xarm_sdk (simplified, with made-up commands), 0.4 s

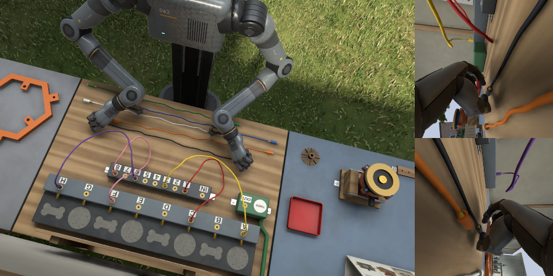R 418 -308 17, -1 -76 -65, 96 -19 20, 11, tips 18 27 108, 26 66 109, 6 44 75, -13 40 67. L 434 362 19, 0 75 -66, -96 -19 -22, 11, tips 17 -27 107, 26 -65 109, 6 -44 74, -13 -40 66. Base. Camera 877 175 1236, -38 0 -92, -22 97 9
right.set_servo_cartesian([418.1, -308.2, 16.8, 162.9, 47.1, 66.3])
right.set_gripper_position(98)
right.move_thumb(17.6, 27.2, 107.6)
right.move_index(25.7, 65.7, 109.1)
right.move_middle(5.6, 43.8, 74.9)
right.move_ring(-13.1, 40.3, 66.6)
left.set_servo_cartesian([434.3, 361.5, 19.2, -161.8, 45.8, -65.5])
left.set_gripper_position(96)
left.move_thumb(17.0, -27.3, 107.3)
left.move_index(25.6, -65.2, 108.7)
left.move_middle(5.6, -44.0, 74.5)
left.move_ring(-13.1, -40.2, 66.3)
base.move(0.0, 0.0, 0.0)

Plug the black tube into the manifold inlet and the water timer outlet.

right.set_servo_cartesian([417.2, -308.1, 3.7, 163.0, 47.1, 66.3])
right.set_gripper_position(100)
right.move_thumb(17.5, 27.3, 107.6)
right.move_index(26.0, 66.0, 109.1)
right.move_middle(5.6, 43.4, 74.0)
right.move_ring(-13.5, 40.2, 65.8)
left.set_servo_cartesian([433.5, 361.3, 5.7, -162.1, 45.9, -65.9])
left.set_gripper_position(101)
left.move_thumb(17.2, -26.3, 107.2)
left.move_index(25.7, -65.1, 108.7)
left.move_middle(5.6, -43.5, 73.9)
left.move_ring(-13.2, -40.1, 66.4)
